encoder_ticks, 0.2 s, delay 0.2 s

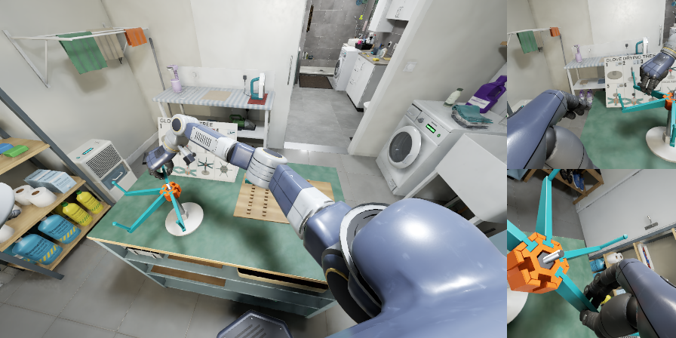R joints 2 80 -61 31 91 -67 -78, 685 26 1059, 30 4 -95, -3 100 3, 4, tips 15 38 124, 24 57 125, 6 57 125, -10 42 56, -22 42 50. L joints 5 106 108 83 -56 -112 -87, 516 351 1168, 15 -58 -80, -92 21 -32, 96, tips 15 12 123, 21 -106 124, 4 -106 125, -13 -107 122, -28 -104 102. Torso joints 666. Base. Camera 108 -40 1532, 63 -36 -69, -50 -87 0
2069,2953,1357,2398,3088,1291,1156,4,15,38,124,24,57,125,6,57,125,-10,42,56,-22,42,50,2109,3254,3274,2993,1412,769,1060,96,15,12,123,21,-106,124,4,-106,125,-13,-107,122,-28,-104,102,666,0,0,2048

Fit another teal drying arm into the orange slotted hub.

2072,2951,1356,2403,3086,1294,1156,9,15,34,124,24,60,125,6,61,125,-10,42,57,-21,41,51,2109,3255,3274,2994,1412,769,1060,96,15,12,123,21,-106,124,4,-106,125,-13,-107,122,-28,-104,102,666,0,0,2048
